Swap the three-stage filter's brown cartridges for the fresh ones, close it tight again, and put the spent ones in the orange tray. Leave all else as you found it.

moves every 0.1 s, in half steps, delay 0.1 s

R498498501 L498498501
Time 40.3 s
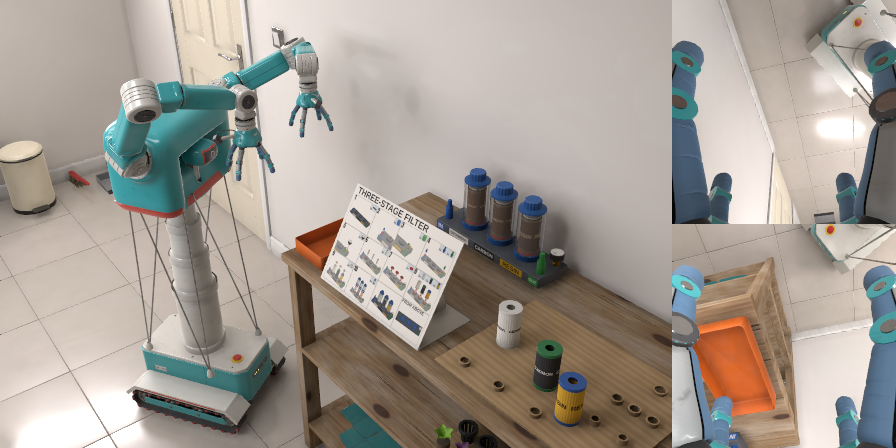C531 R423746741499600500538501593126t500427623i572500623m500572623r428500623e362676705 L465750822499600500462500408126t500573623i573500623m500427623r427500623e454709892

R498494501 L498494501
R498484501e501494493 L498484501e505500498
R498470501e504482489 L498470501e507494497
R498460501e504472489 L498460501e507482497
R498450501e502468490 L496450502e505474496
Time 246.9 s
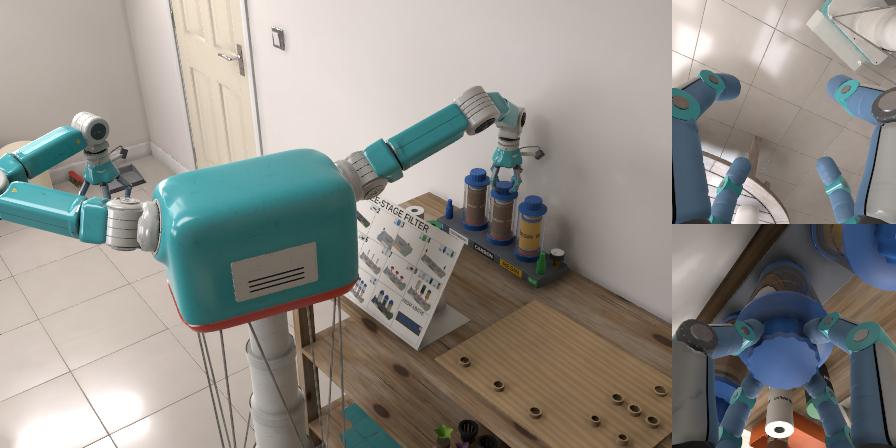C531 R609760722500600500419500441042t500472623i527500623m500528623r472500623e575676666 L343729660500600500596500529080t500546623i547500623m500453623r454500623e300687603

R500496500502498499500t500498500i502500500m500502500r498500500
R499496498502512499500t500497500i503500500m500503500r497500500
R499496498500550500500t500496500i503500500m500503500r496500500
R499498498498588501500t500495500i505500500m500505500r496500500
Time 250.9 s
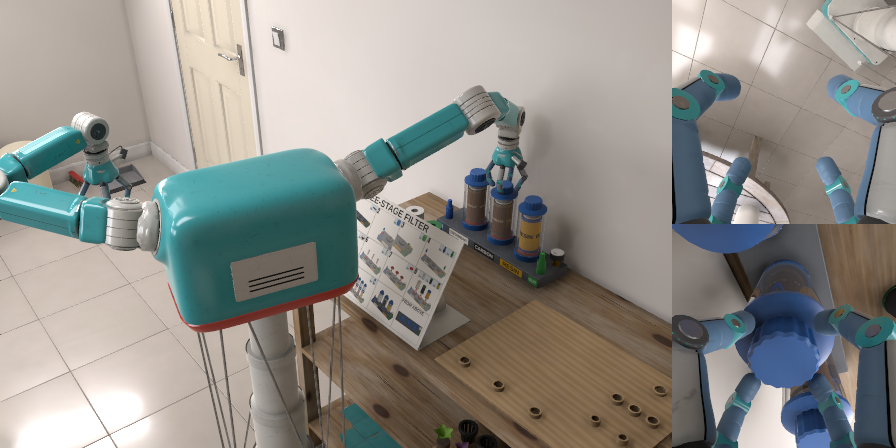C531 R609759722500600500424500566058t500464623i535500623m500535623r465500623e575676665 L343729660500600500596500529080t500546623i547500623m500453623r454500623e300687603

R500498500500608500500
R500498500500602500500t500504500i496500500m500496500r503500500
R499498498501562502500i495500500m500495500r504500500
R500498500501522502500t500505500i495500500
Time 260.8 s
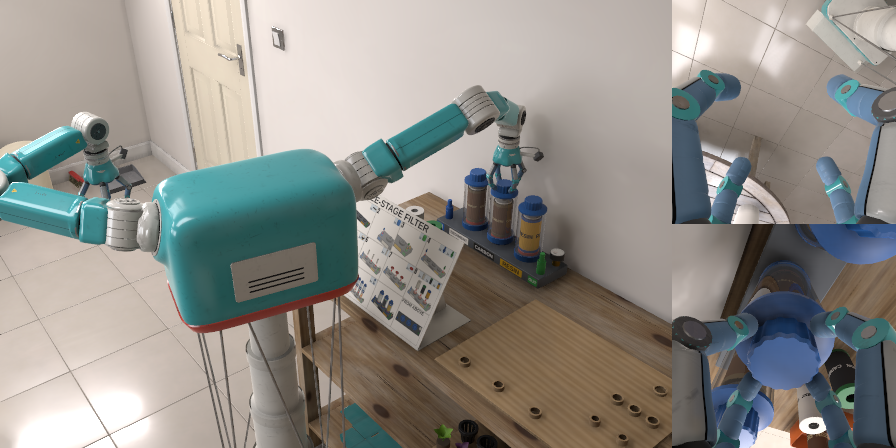C531 R609759722500600500401500490055t500466623i534500623m500534623r465500623e575676665 L343728660500600500596500529080t500546623i547500623m500453623r454500623e300687603

R500498497500606500500
R500496497500606500500
R500498500501606502500
R500498500501606502500
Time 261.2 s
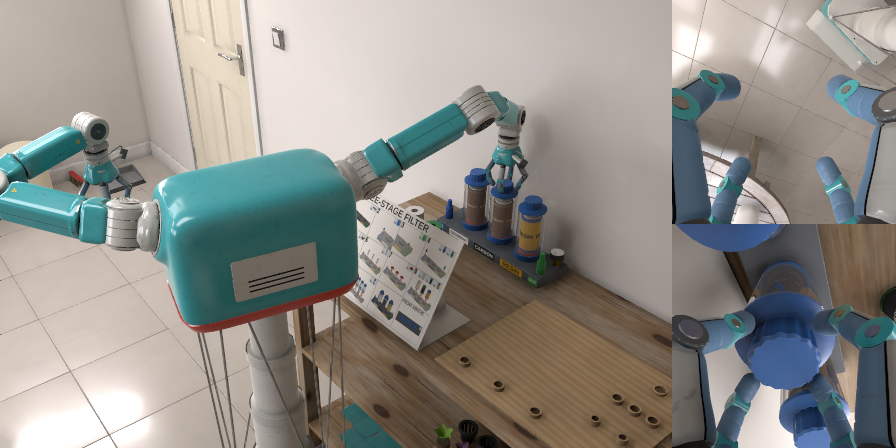C531 R609759722500600500423500564057t500465623i535500623m500535623r464500623e575675665 L343729660500600500596500529080t500546623i547500623m500453623r454500623e300687603

R500498500500606500500
R502498499500582500500t500505500i495500500m500496500r505500500
R502498499500540500500
Rt500505500i495500500r505500500
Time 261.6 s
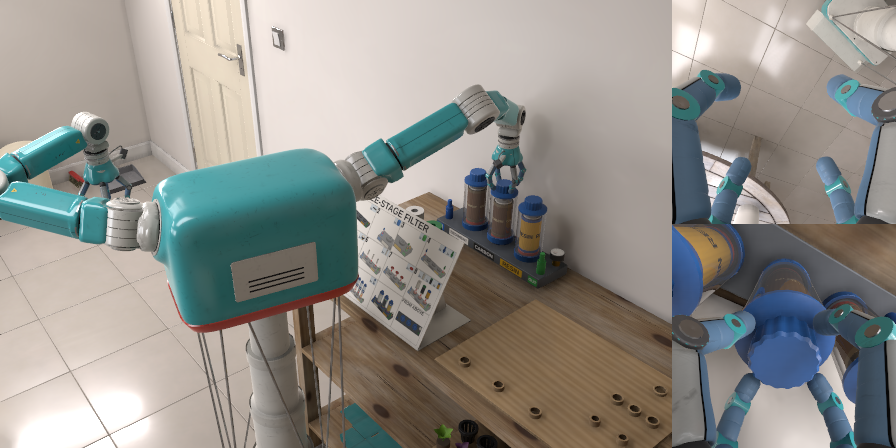C531 R609759722500600500479500598053t500467623i533500623m500534623r466500623e574675666 L343729660500600500596500529080t500546623i547500623m500453623r454500623e300687603

R499498498500498500500t500505500i495500500m500496500r505500500
R499498498500494500500i496500500m500496500r505500500
Rt500499500
Rt500506498i491500497m500492498r509500497
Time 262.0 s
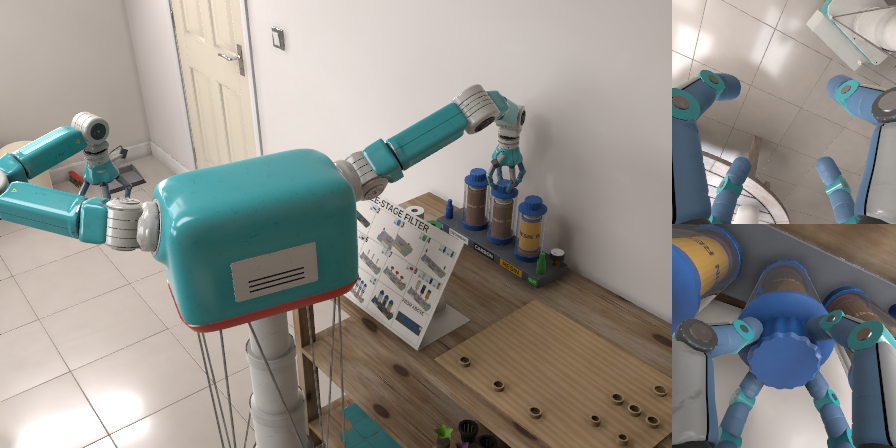C531 R609759722500600500479500598045t500471623i529500623m500530623r471500623e574675666 L343729660500600500596500529080t500546623i547500623m500453623r454500623e300687603

Rt500519492i474500488m500476490r525500488
Rt500528485i463500477m500464479r537500477
R500496500500488500500t500525488i466500481m500467482r534500481
R500496500500464500500t500522489i468500483m500470484r531500483
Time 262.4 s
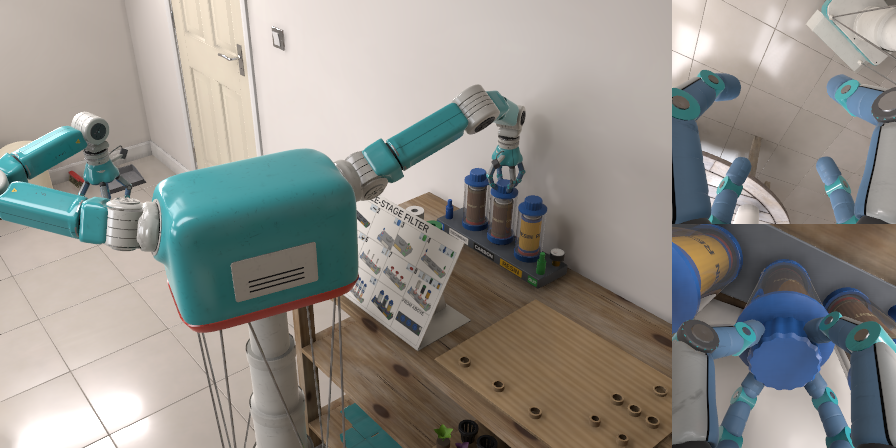C531 R609759722500600500475500597041t500474622i527500622m500528622r473500622e574675666 L343729660500600500596500529080t500546623i547500623m500453623r454500623e300687603

R500496500500438500500t500521490i470500484m500472485r530500484
R500496500500420500500t500520491i471500486m500473487r528500486
R500496500500410500500
R500496500500406500500t500519491i472500486m500474487
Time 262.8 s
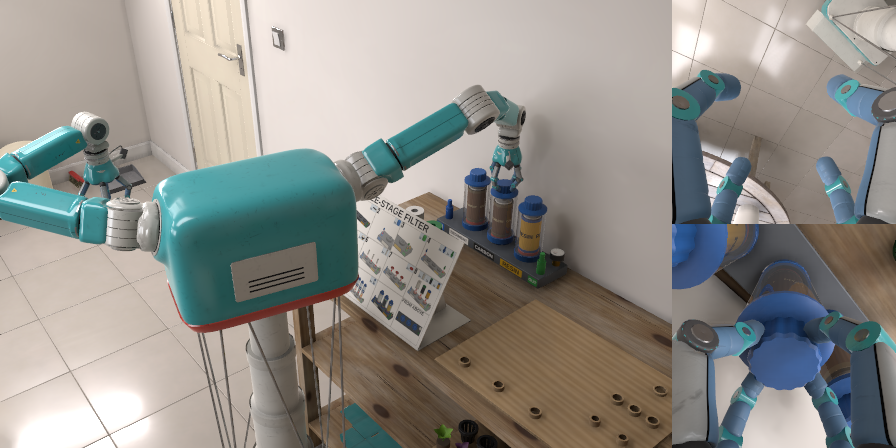C531 R609759722500600500427500569041t500473622i527500622m500528622r473500622e574675666 L343729660500600500596500529080t500546623i547500623m500453623r454500623e300687603

R499496498502406499500m500474488r527500487
R499496498502406499500
R499496498499406498500
R500496500499404498500
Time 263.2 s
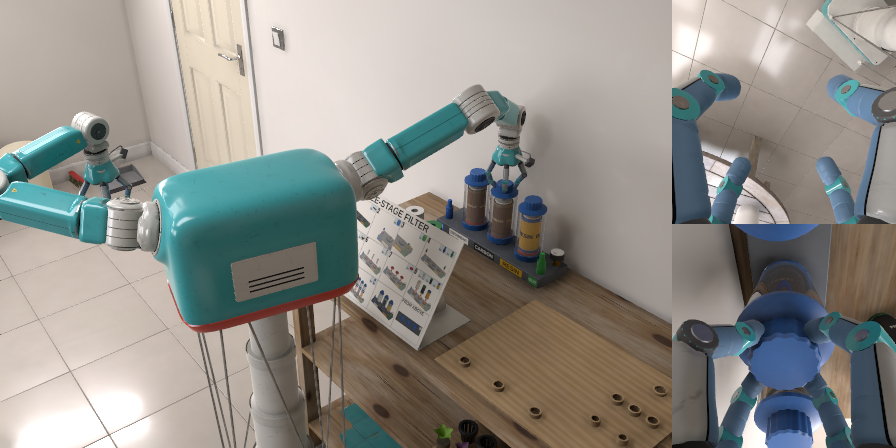C531 R609759722500600500400500504041t500473622i527500622m500528622r473500622e574675666 L343729660500600500596500529080t500546623i547500623m500453623r454500623e300687603

R500496497500406500500
R500496497500406500500
R500496497499426498500t500510497i485500495m500486495r514500495e504504495
R500496497499462498500t500501500i499500500m500499500r501500500
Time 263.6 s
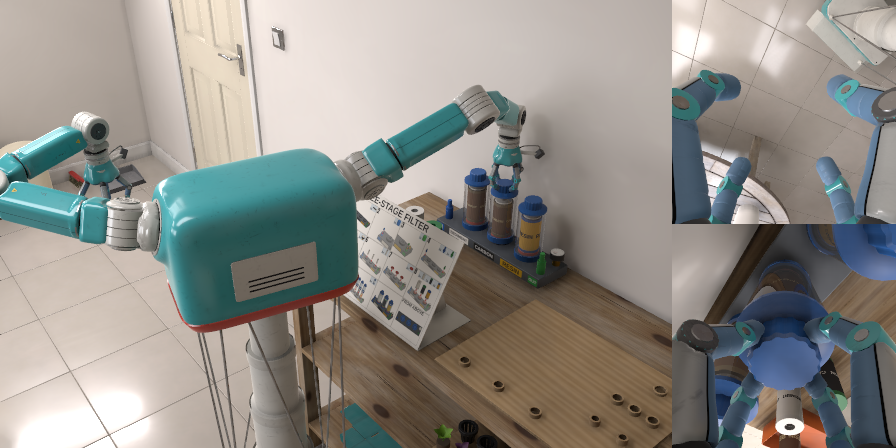C531 R609759722500600500418500443041t500473622i527500623m500528622r473500622e575676665 L343729660500600500596500529080t500546623i547500623m500453623r454500623e300687603

R500496497500490500500t500499500i501500500m500501500r499500500
R500498497500504500500t500498500i502500500m500502500r498500500
R500498497500530500500t500497500i503500500m500503500r497500500
R500498500500570500500t500495500i506500500m500505500r495500500
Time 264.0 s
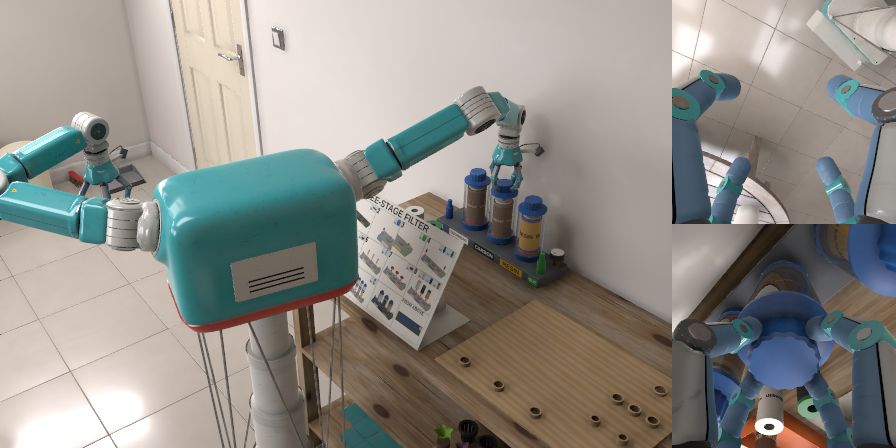C531 R609759722500600500415500447047t500470623i530500623m500530623r470500623e575676665 L343729660500600500596500529080t500546623i547500623m500453623r454500623e300687603

R500498500501596502500t500494500r495500500
R500498500501604502500t500496500m500504500
R502496499500606500500
R502498499500606500500
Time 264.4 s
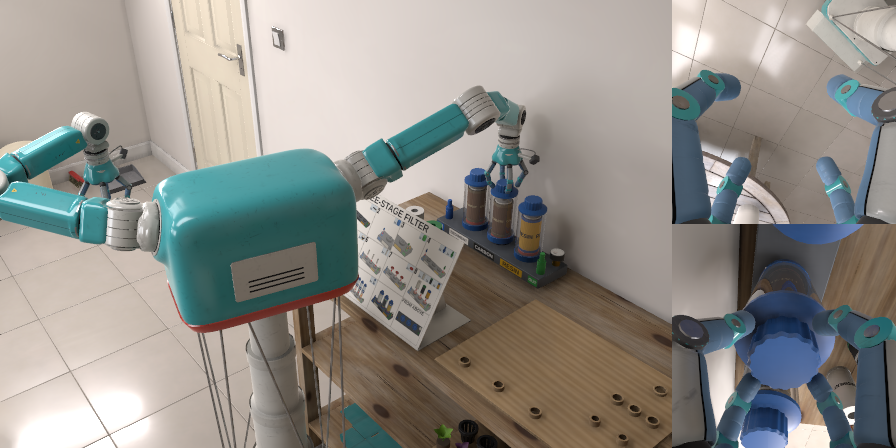C531 R609759722500600500402500519057t500464623i535500623m500535623r465500623e575676665 L343729660500600500596500529080t500546623i547500623m500453623r454500623e300687603

R500498500500606500500
R499498498500606500500
R499498498501604502500
R500498500501604502500
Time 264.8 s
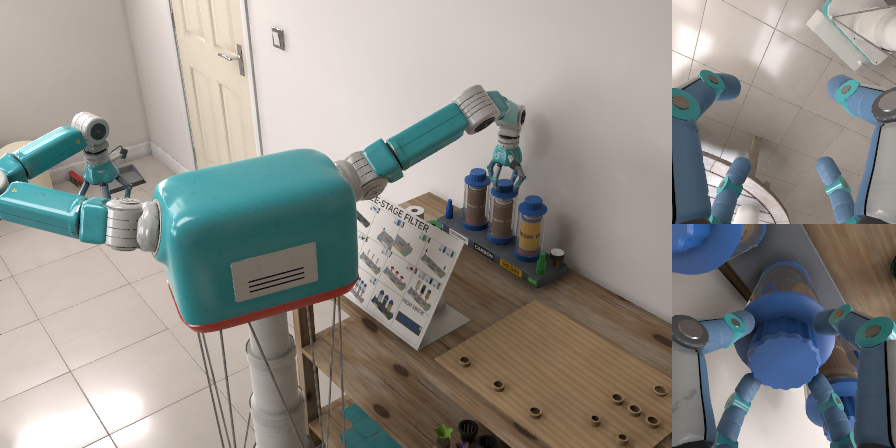C531 R609759722500600500445500584058t500464623i535500623m500536623r465500623e574675666 L343729660500600500596500529080t500546623i547500623m500453623r454500623e300687603

R502496499500582500500t500505500i495500500m500496500r505500500
R502498499500542500500
R500498500500510500500t500505500i495500500r505500500
R500498500500496500500t500505500i495500500m500496500r505500500
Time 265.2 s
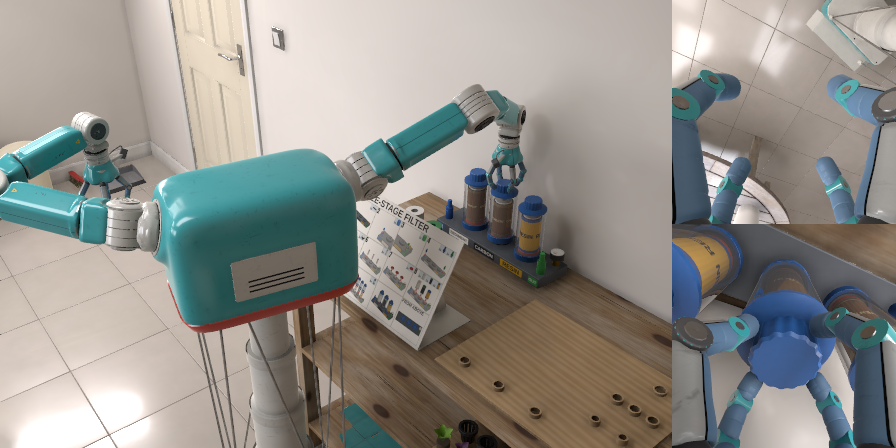C531 R609759722500600500480500598050t500469623i531500623m500532623r469500623e574675666 L343729660500600500596500529080t500546623i547500623m500453623r454500623e300687603

R500498500500480500500t500504500i496500500m500496500r504500500
R500498500500460500500
R500498500500438500500m500500501
R502498499500420500500t500513495i481500493m500483494r519500493
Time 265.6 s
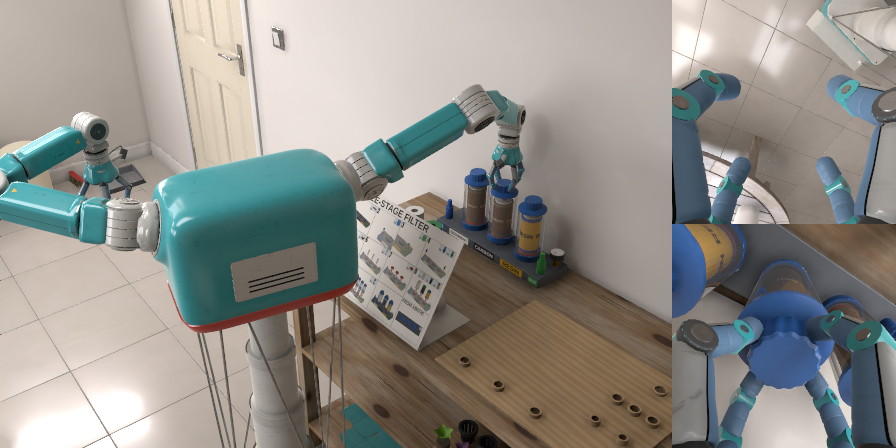C531 R609759722500600500453500588045t500471623i529500623m500530623r471500623e574675666 L343729660500600500596500529080t500546623i547500623m500453623r454500623e300687603

R502498499500410500500t500524488i467500482m500469484r533500482
R500496500502408499500t500525487i466500480m500467481r534500480
R500496500502406499500t500521490i470500484m500472485r530500484
R500496500499406498500t500519491i472500486m500474487r528500486
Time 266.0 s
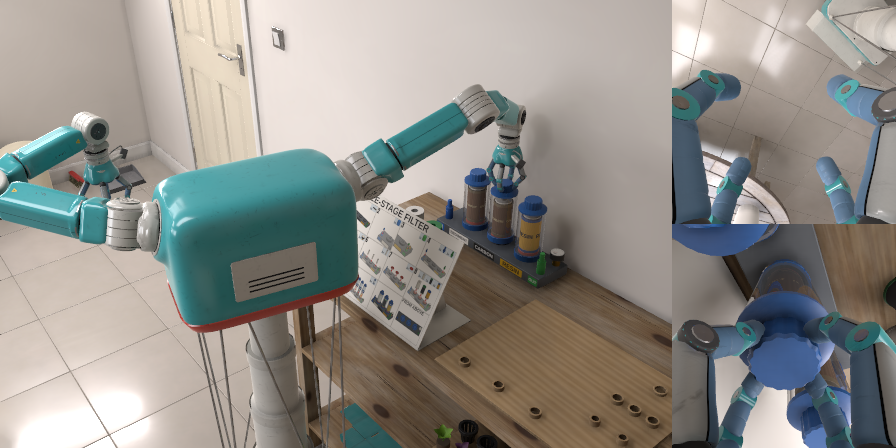C531 R609759722500600500408500539041t500474622i527500622m500528622r473500622e574675666 L343729660500600500596500529080t500546623i547500623m500453623r454500623e300687603

R499496498499406498500t500518492i473500487m500475488r527500487e505506494
R499496498500406500500i474500488m500476489r526500488
R499496498500406500500
R499496498500406500500
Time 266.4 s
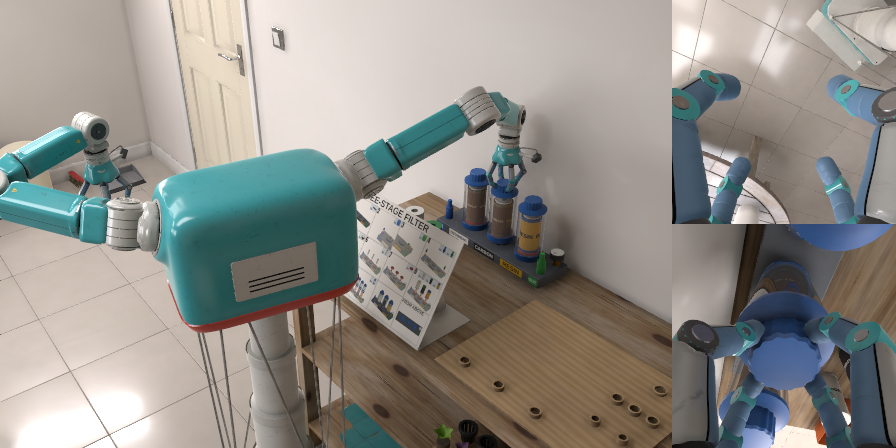C531 R609759722500600500405500469041t500473622i527500623m500528622r473500623e575676665 L343728660500600500596500529080t500546623i547500623m500453623r454500623e300687603

R499496498500426500500t500509497i486500495m500487496r514500495
R500496497500464500500t500501500i499500500m500499500r501500500
Rt500499500i501500500m500501500r499500500
R500498497500504500500t500498500i502500500m500502500r498500500
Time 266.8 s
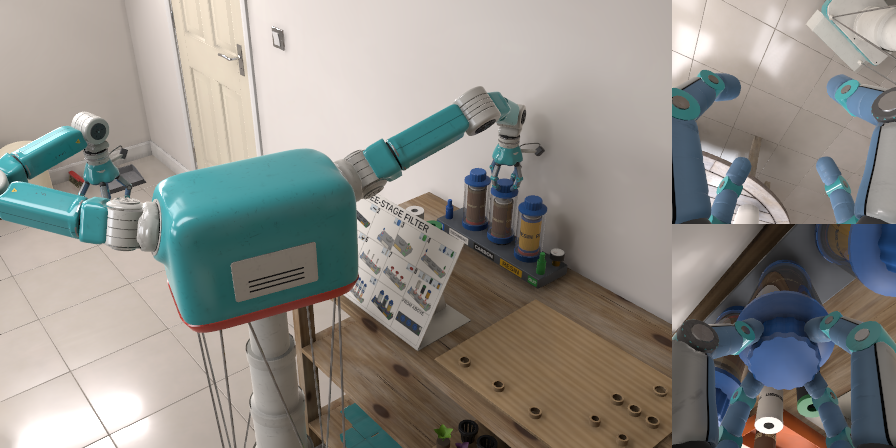C531 R609758722500600500420500439044t500471623i529500623m500529623r471500623e575676665 L343729660500600500596500529080t500546623i547500623m500453623r454500623e300687603

R499498498500528500500t500497500i503500500m500503500r497500500
R500498500500568500500t500495500i506500500m500506500r494500500
R502498499500596500500t500494500m500505500
R502498499500604500500t500496500
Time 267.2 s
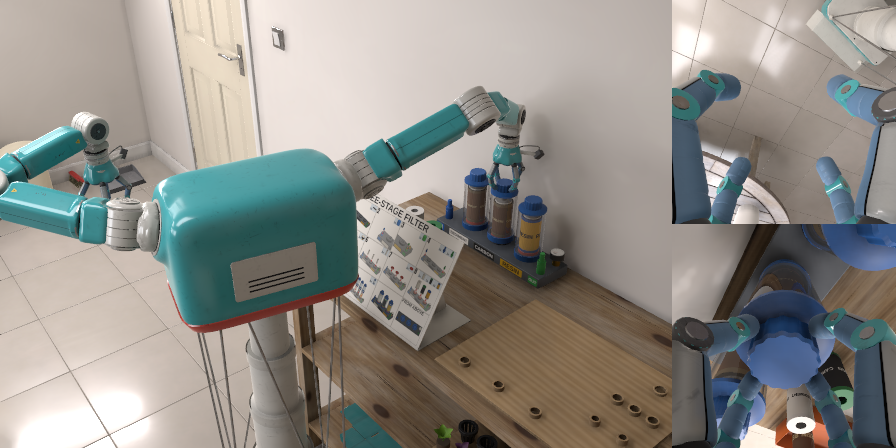C531 R609758722500600500402500479054t500466623i534500623m500534623r466500623e575676665 L343729660500600500596500529080t500546623i547500623m500453623r454500623e300687603

R500498500500604500500
R500496500500604500500
R500498497501604502500
R502498499501604502500
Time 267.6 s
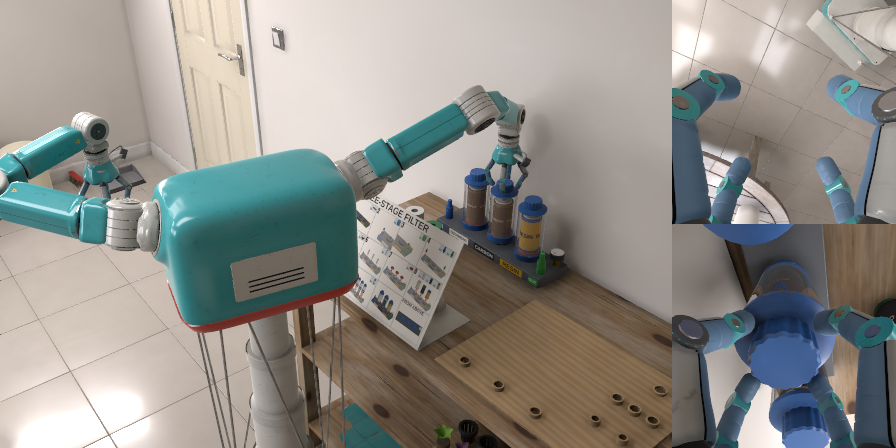C531 R609758722500600500416500555057t500464623i535500623m500535623r464500623e575675665 L343729660500600500596500529080t500546623i547500623m500453623r454500623e300687603

R500498500500604500500
R500498500500604500500
R500498497500580500500t500505500i495500500m500496500r505500500
R502496499501542502500
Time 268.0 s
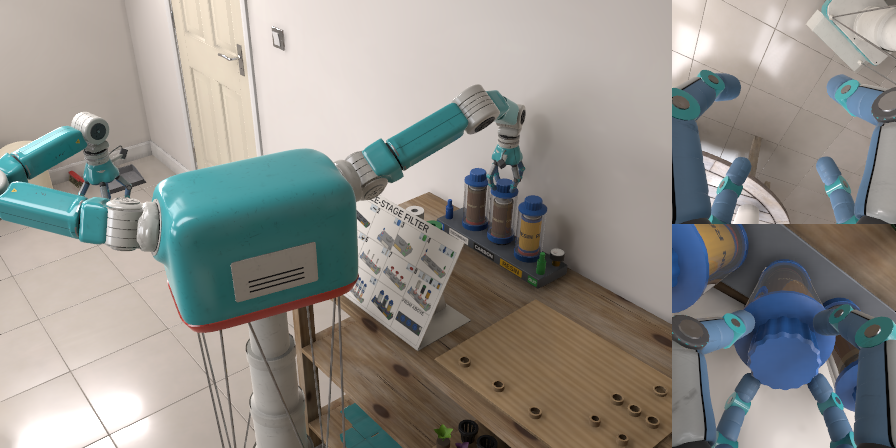C531 R609758722500600500473501596056t500465623i535500623m500535623r465500623e574675666 L343729660500600500596500529080t500546623i547500623m500453623r454500623e300687603

R500498500501510502500t500505500i495500500m500496500r505500500
R500498500500496500500t500505500i495500500m500496500r505500500
R499498498500482500500t500504500i496500500m500496500r505500500
R499498498500460500500i499500500m500496501
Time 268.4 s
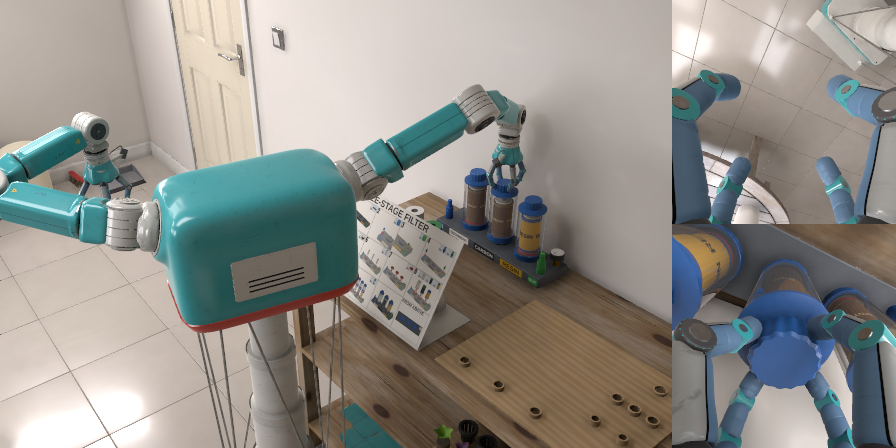C531 R609758722500600500473500596045t500471623i529500623m500530623r471500623e574675666 L343729660500600500596500529080t500546623i547500623m500453623r454500623e300687603

R500498500500438500500t500507498i491500497m500492498r510500497
R500498500499420498500t500518492i474500488m500475489r526500488
R500498500499410498500t500525487i465500480m500466481r535500480
R500496500500408500500t500521490i470500485m500472485r530500484
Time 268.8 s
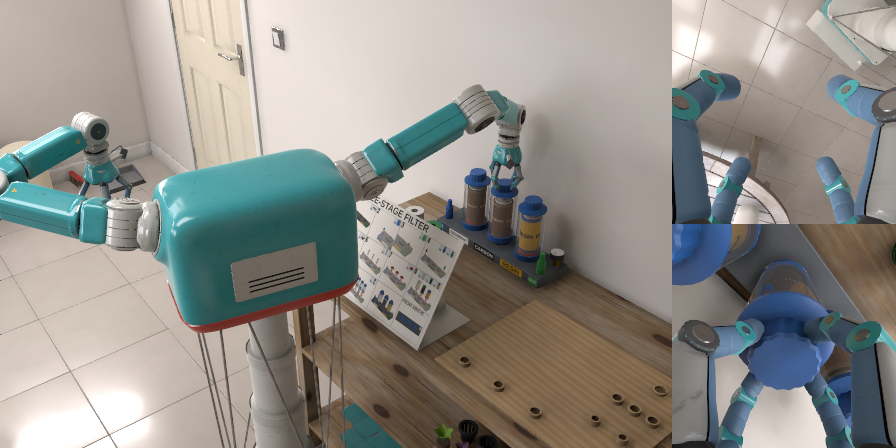C531 R609758722500600499426501567041t500473623i527500622m500528622r473500623e574675666 L343729660500600500596500529080t500546623i547500623m500453623r454500623e300687603

R500496500500408500500t500519492i474500488m500475488r527500487
R500496500500408500500t500517492i475500488m500476489r525500488
R499496498500406500500t500517493i476500489m500477490r524500489
R499496498502406499500t500516493i477500490m500478490r523500489
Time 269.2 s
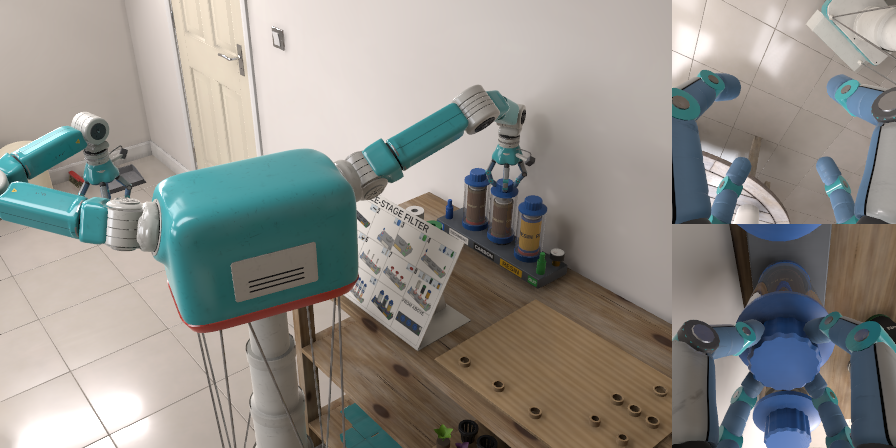C531 R609758722500600500400500504041t500473623i527500622m500528622r473500623e574675666 L343729660500600500596500529080t500546623i547500623m500453623r454500623e300687603

R499496498502406499500
R500496497499408498500m500479491r523500490e505506496
R500496497499428498500t500508497i488500496m500489496r512500496
R500496497500464500500t500501500i499500500m500499500r501500500
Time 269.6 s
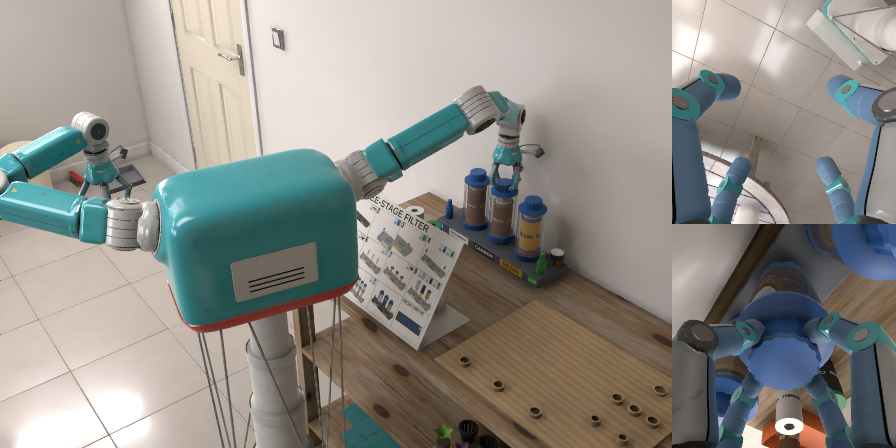C531 R609758722500600500418500443042t500473623i527500623m500528622r472500623e575676665 L343729660500600500596500529080t500546623i547500623m500453623r454500623e300687603

Rt500499500i501500500m500501500r499500500
R500498497500504500500t500498500i502500500m500502500r498500500
R500498500500506500500t500497500i503500500m500503500r497500500
Rt500494500i506500500m500506500r494500500
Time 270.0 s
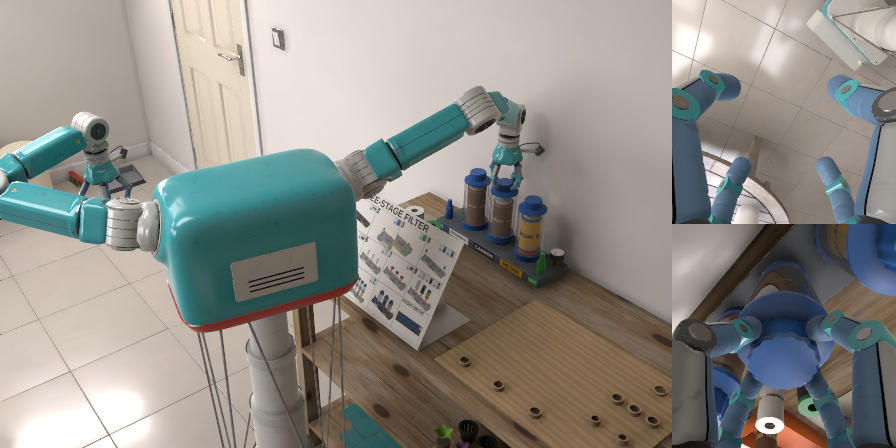C531 R609758722500600500419500441047t500470623i530500623m500530623r470500623e575676665 L343729660500600500596500529080t500546623i547500623m500453623r454500623e300687603

Rm500505500
R500498497
hold
R502498499500524500500i501500500
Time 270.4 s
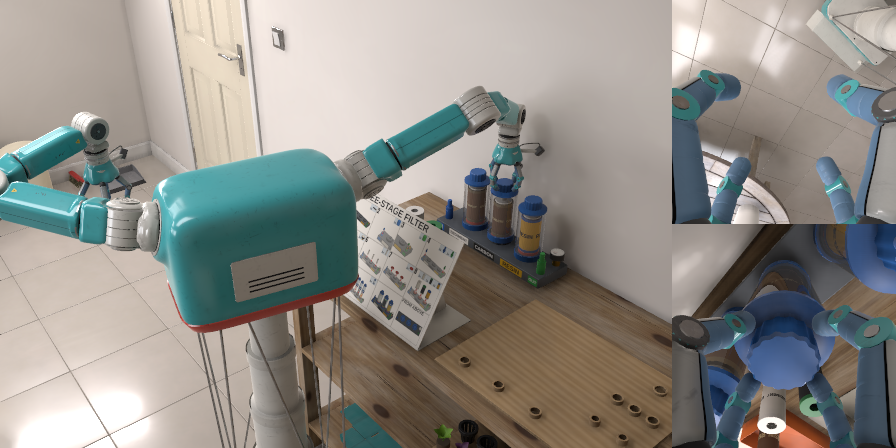C531 R609758722500600500419500441057t500465623i535500623m500535623r464500623e575676665 L343729660500600500596500529080t500546623i547500623m500453623r454500623e300687603

R500498500500564500500
R500498500500592500500
R500498500501602502500
R502496499501604502500
